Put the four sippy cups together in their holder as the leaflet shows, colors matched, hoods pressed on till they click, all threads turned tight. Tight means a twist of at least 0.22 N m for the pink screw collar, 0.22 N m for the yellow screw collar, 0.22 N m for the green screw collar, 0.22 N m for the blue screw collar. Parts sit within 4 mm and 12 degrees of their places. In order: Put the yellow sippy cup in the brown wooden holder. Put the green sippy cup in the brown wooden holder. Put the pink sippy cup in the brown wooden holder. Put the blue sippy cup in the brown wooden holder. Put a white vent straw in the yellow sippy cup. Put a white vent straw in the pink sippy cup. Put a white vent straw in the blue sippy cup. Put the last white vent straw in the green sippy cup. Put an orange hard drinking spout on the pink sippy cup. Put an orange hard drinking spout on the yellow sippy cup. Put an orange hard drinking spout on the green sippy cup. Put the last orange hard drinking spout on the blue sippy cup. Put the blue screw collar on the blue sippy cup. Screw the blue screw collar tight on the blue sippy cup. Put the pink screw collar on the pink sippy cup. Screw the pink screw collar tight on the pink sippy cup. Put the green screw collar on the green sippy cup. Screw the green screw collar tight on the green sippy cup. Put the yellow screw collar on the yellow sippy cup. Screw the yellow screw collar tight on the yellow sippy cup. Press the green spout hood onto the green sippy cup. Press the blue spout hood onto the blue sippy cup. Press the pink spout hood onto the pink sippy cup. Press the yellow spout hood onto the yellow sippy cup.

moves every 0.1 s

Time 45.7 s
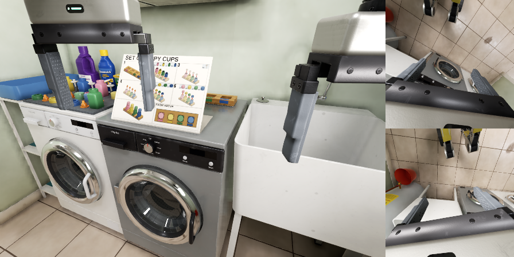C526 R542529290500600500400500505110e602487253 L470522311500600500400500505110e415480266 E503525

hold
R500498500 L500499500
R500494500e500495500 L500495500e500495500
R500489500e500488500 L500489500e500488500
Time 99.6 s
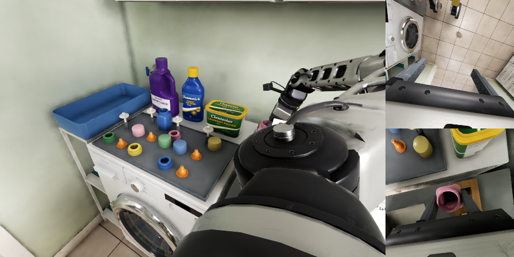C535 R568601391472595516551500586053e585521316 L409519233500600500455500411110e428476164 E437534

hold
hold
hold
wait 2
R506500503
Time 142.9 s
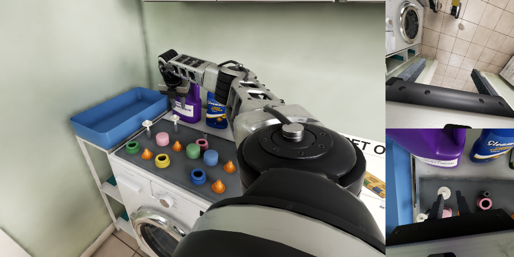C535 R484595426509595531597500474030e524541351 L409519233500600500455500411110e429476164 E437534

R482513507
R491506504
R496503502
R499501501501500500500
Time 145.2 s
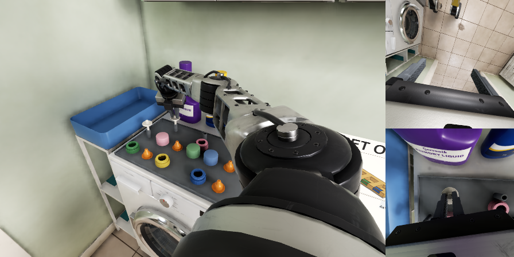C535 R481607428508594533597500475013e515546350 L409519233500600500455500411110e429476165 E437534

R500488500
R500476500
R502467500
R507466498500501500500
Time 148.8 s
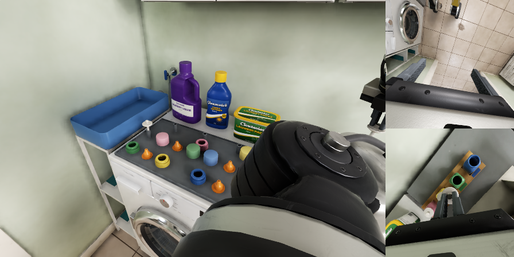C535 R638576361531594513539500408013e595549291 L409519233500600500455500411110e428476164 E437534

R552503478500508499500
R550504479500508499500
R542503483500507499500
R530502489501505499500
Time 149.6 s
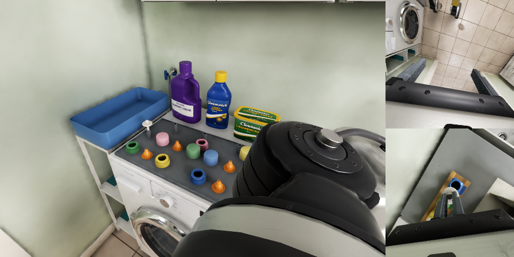C535 R661578351533594509527500404013e596543293 L409519233500600500455500411110e428476164 E437534

hold
hold
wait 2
R508500496
R515503492
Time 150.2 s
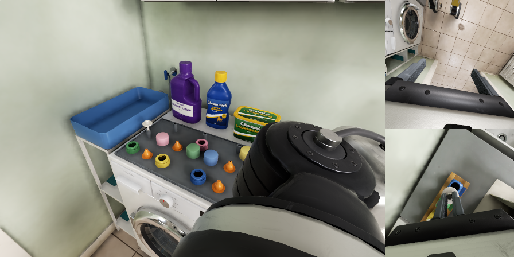C535 R663578350533594509527500404013e596542294 L409519233500600500455500411110e428476164 E437534

R515510492
R511517494
R506523497
R502526499
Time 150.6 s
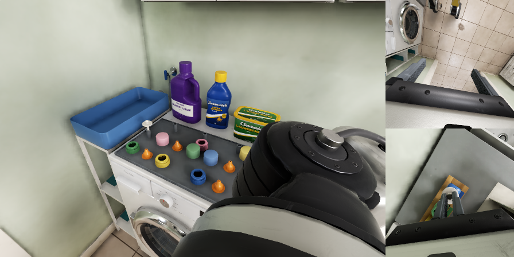C535 R667586348533594509527500404013e595544295 L409519233500600500455500411110e428476164 E437534

R501527500
R500526500
R500520500
R500514500
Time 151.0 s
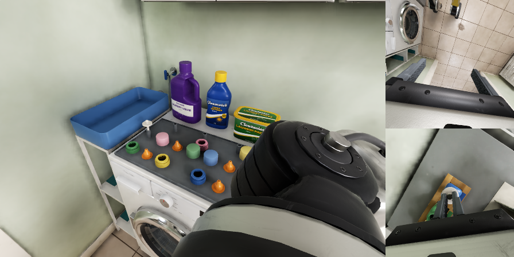C535 R667596348533594509527500404013e594549295 L409519233500600500455500411110e428476164 E437534

R500510500
R500508500
hold
hold
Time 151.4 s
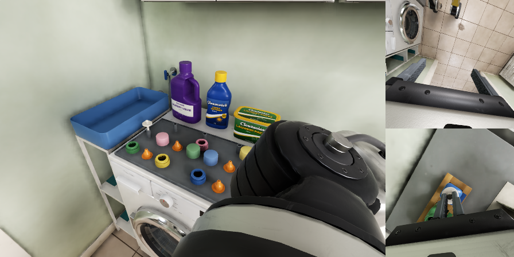C535 R667599348533594509527500404013e594550296 L409519233500600500455500411110e428476164 E437534

hold
R500500500500500501517
hold
hold
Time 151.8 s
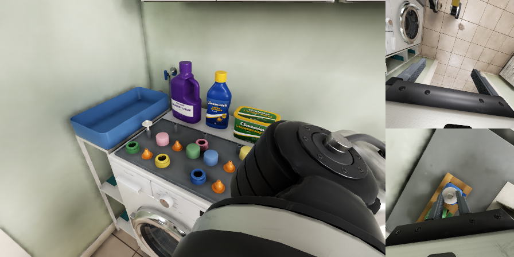C535 R667599348533594509527500404030e594550296 L409519233500600500455500411110e428476164 E437534

hold
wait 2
R497488502
R493476505e501496496
R480474513500499499500
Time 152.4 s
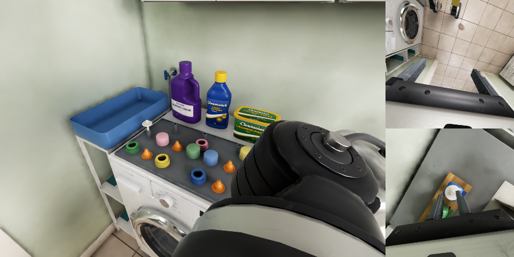C535 R666594349533594510527500404030e594549296 L409519233500600500455500411110e428476164 E437534

R466481522499497500500
R457488527499496500500
R453491529500496500500
R452493530500496501500e496509506
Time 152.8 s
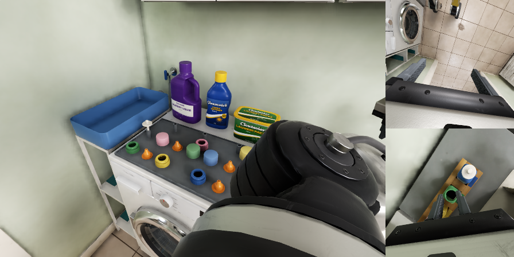C535 R646587361533594511533500405030e594552293 L409519233500600500455500411110e428476164 E437534

R453492531500496501500e495507513
R453493531500496501500e495504515
R452492530500496501500e495501517
R452492530500496501500e493501520
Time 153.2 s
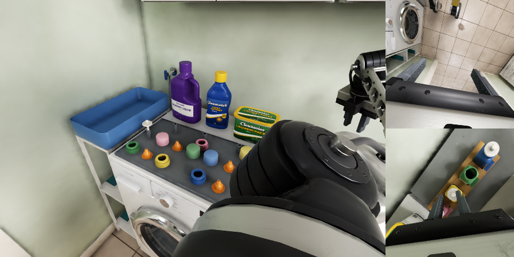C535 R626583374532594513538500408030e592554299 L409519233500600500455500411110e428476164 E437534

R453492530500497500500e492499524
R454492530500497500500
R453492530500496500500e493488523
R453492529500496501500
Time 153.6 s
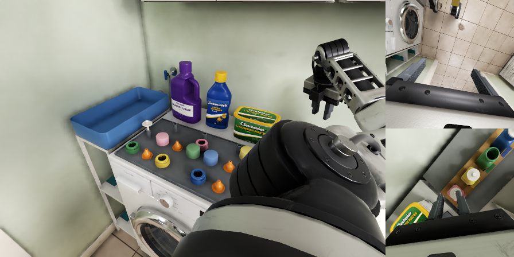C535 R606580387532594515543500410030e589551309 L409519233500600500455500411110e428476164 E437534

R453492529500496501500e490484526
R453492529500496500500e488483526
R453492528500496500500e484487528
R451491526500496501500
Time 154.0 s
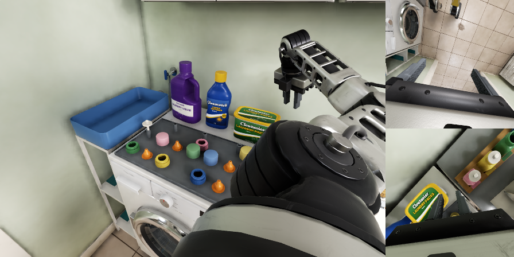C535 R586576399530594516548500412030e583545320 L409519233500600500455500411110e428476164 E437534

R449491523500496500500
R448492517500496500500
R447493511500496500500
R445496506500496500500e481498518
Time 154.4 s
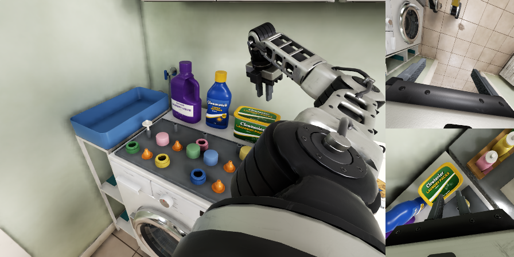C535 R563573405530594518553499415030e575541330 L409519233500600500455500411110e428476165 E437534

R445501504500496500500
R445506503500496501500
R445510502500496501500
R446513502500496500500
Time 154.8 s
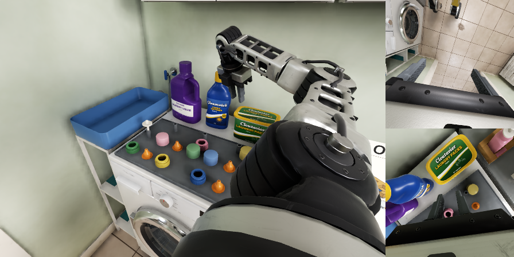C535 R542575406529594520557500418030e566539338 L409519233500600500455500411110e428476164 E437534

R446515502500496500500
R446516502500496501500
R447515502500496501500
R447515503500497500500
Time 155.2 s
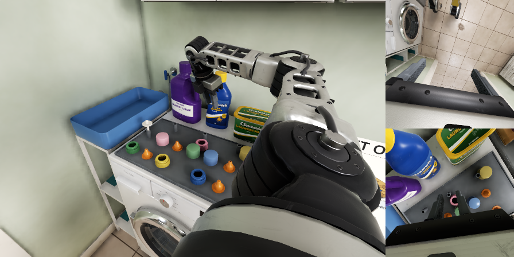C535 R519582407527594521562500421030e555535345 L409519233500600500455500411110e428476164 E437534

R446516503500497500500
R446516502500496501500
R447516502500496501500e457494509
R447515502500496500500
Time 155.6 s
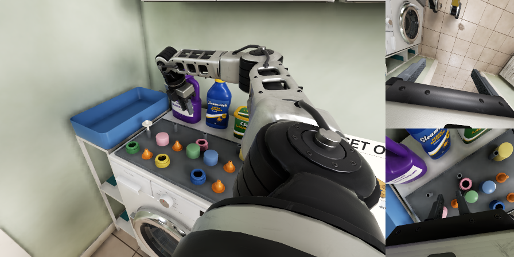C535 R493590408526594522566499425030e537532350 L409519233500600500455500411110e428476164 E437534

R446514503501496500500
R447516502500496500500
R450515502500496501500
R461511502
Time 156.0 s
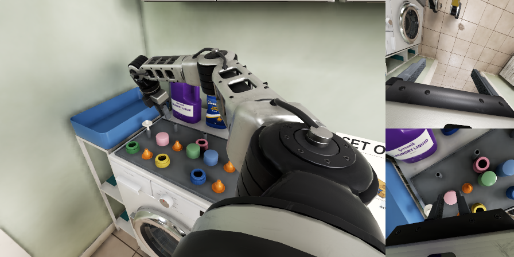C535 R473595409525594524570499428030e515533351 L409519233500600500455500411110e428476164 E437534

R473508501500498500500
R487504501
R496501500
hold
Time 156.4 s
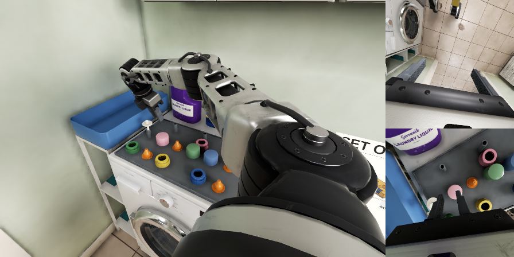C535 R466598409525594524571499430030e506535349 L409519233500600500455500411110e428476164 E437534

hold
hold
hold
B504500500
B516500501
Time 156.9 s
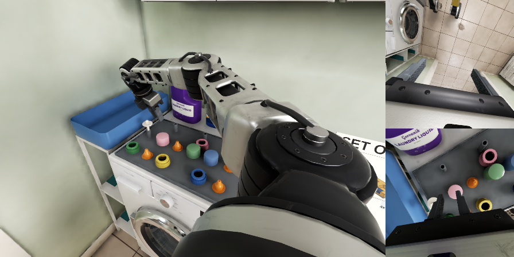C535 R466597409525594524571499430030e506535349 L409518233500600500455500411110e428476164 E437534

B530500502
R497502501500500500500 B537500503
B532500502
B517500501
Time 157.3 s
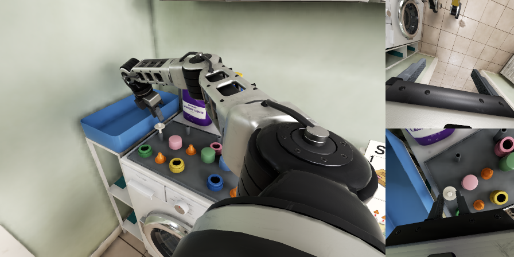C535 R466598409525594524571499430030e509535348 L409519233500600500455500411110e430476164 E437534

hold
hold
hold
hold
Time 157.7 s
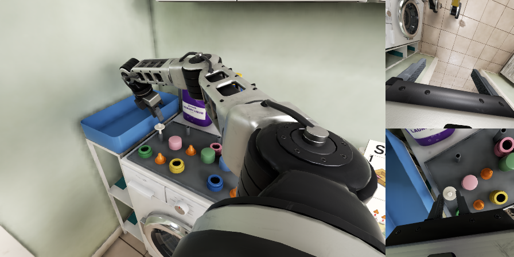C535 R466597409524594524571500430030e506535349 L409519233500600500455500411110e428476164 E437534

hold
hold
hold
hold
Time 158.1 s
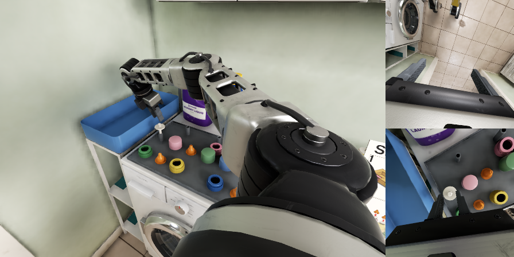C535 R466597409524594524571500430030e507535349 L409519233500600500455500411110e428476164 E437534

hold
hold
hold
R500510501
R500519501
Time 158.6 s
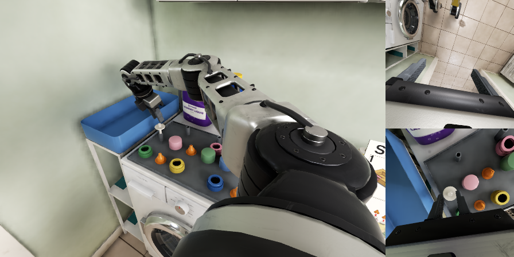C535 R466600410524594524571500430030e506536349 L409519233500600500455500411110e428476165 E437534

R501522501
R501518501
R501511501
hold
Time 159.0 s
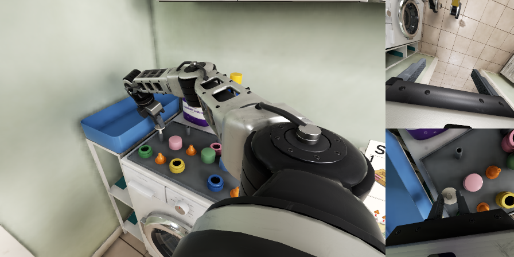C535 R466607410525594524571500430030e504539349 L409519233500600500455500411110e428476164 E437534

hold
hold
R500500500500501500479
hold
hold
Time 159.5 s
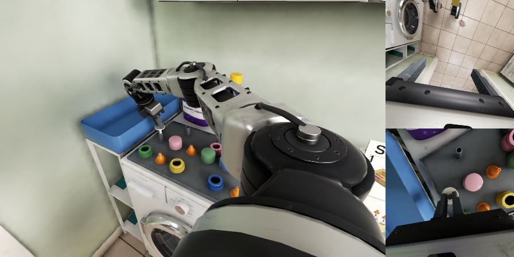C535 R466607410525594524570500429013e504539349 L409519233500600500455500411110e428476164 E437534

hold
hold
R500500500500500500496
R500500500500500500504
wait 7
R500488500
R500476500501500501500
R502467499
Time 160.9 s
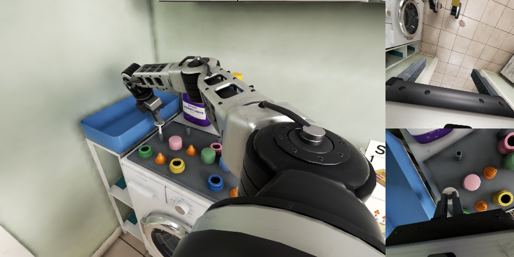C535 R466600410524594525570501429013e506537349 L409519233500600500455500411110e428476164 E437534

R508466497
R524472493499503500500
R540482488499505500500
R551490485500506500500
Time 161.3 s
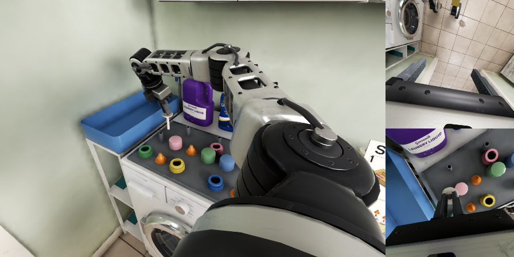C535 R476590407524594524568501427013e520531351 L409519233500600500455500411110e428476165 E437534

R554494484500506500500
R554495484499507499500
R554495484499507499500
R554496484499507500500
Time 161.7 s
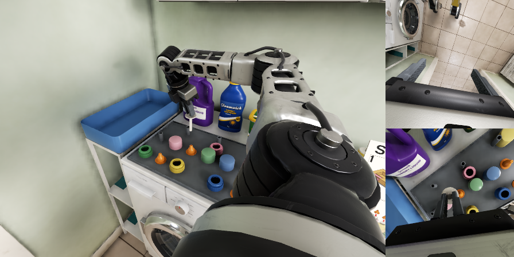C535 R499587400527594522561501421013e544533348 L409519233500600500455500411110e428476164 E437534

R554496484499507500500
R554495484500507499500
R554495484500506499500e542513475
R554495484499506500500e540515473
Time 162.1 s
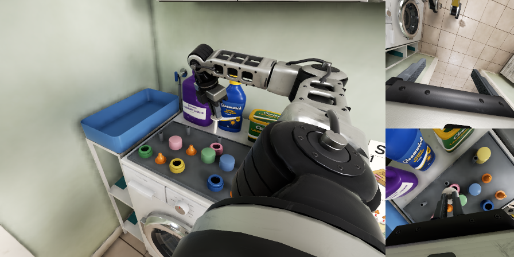C535 R522585393529594519553501415013e564537339 L409519233500600500455500411110e428476164 E437534

R554496484499507500500e535515472
R554496484500507499500e533506471
R553496484500506499500e532495469
R553495484499506499500e530485468
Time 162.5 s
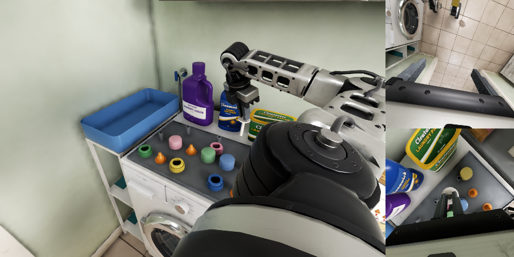C535 R545583386530594516544501410013e579540327 L409518233500600500455500411110e428476165 E437534

R553494484500507500500e528484465
R554495484500507500500e525486465
R554495484500506500500e520486466
R553495484500506500500
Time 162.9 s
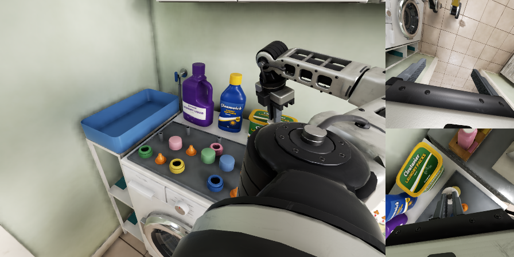C535 R568581380532594513536501407013e589534312 L409519233500600500455500411110e428476164 E437534

R553495484500507500500
R553495484500507500500
R553495485500506499500e509500474
R554495484500506499500e507501477
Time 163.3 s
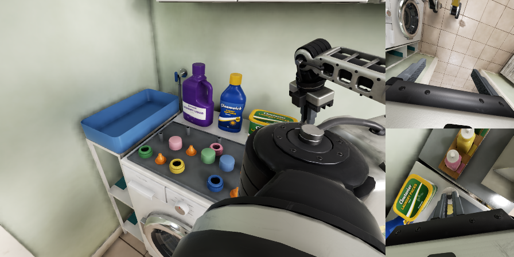C535 R594579372533594509525501403013e595532299 L409519233500600500455500411110e428476164 E437534

R554495484500507500500e506501477
R554495484500507500500
R553495485500506499500e503506487
R553494485500506499500e501524493
